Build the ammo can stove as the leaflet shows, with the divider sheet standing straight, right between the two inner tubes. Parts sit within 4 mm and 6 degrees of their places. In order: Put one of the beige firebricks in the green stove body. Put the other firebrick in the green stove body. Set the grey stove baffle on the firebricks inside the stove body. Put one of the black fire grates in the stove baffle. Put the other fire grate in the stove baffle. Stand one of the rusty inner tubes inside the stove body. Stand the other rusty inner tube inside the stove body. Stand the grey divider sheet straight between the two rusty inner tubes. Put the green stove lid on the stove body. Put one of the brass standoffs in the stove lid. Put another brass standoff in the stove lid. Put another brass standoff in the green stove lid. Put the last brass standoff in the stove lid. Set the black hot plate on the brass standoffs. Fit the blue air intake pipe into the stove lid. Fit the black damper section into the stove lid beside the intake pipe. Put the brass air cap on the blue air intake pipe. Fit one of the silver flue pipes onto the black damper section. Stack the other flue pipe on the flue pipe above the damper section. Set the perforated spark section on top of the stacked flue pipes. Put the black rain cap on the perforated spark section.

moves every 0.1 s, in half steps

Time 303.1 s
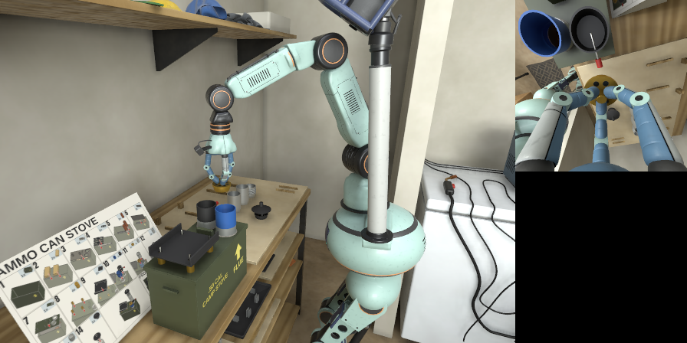C519 R474587483500600500459499591010t500488646i511507646m488507646e552493508

R525474403
R523480403498500501500
R520488408
R516498420
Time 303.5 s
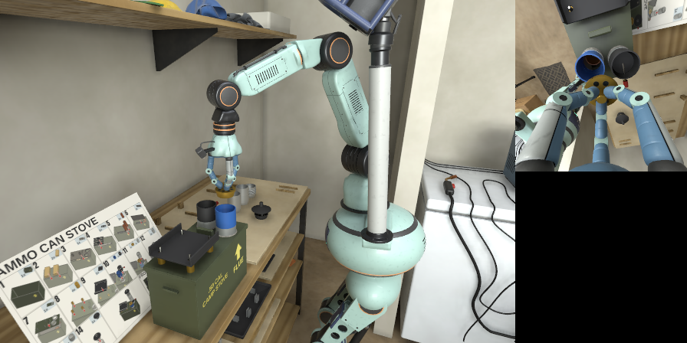C519 R479583463499600500459499591010t500488646i511507646m488507646e553493502

R506510442
R498518467
R496514487
hold
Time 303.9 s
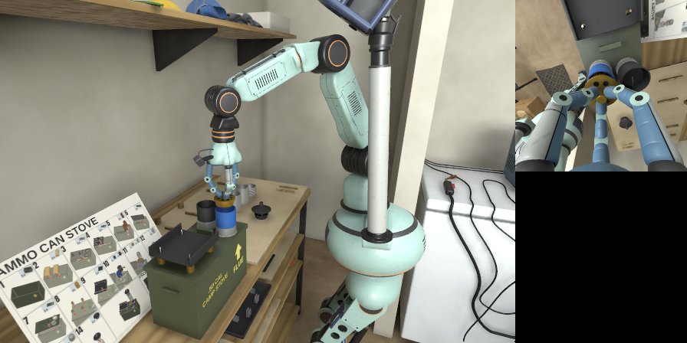C519 R479586456499600500459500591010t500488646i511507646m488507646e550495498

hold
hold
hold
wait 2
R501502502
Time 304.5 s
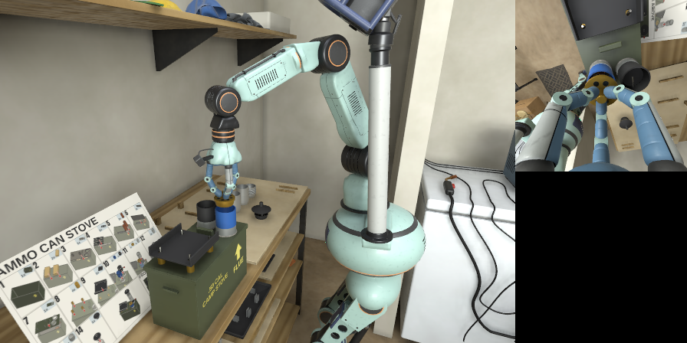C519 R479586456499600500459500591010t500488646i511507646m488507646e550495498

R501506502
R501510502
R500510500
R500510500
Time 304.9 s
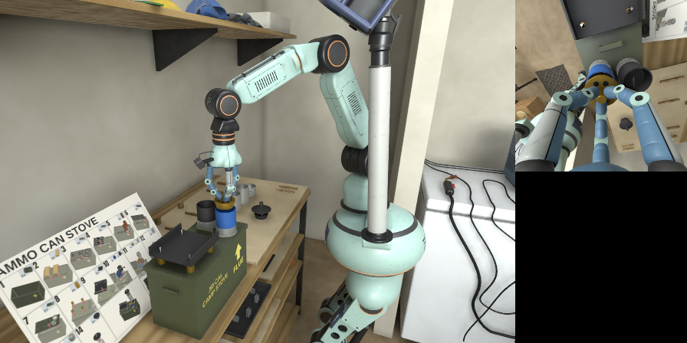C519 R479588457499600500459500591010t500488646i511507646m488507646e550495498

R500510500
R500512500
R500512500
R500510500i480490487m520485486
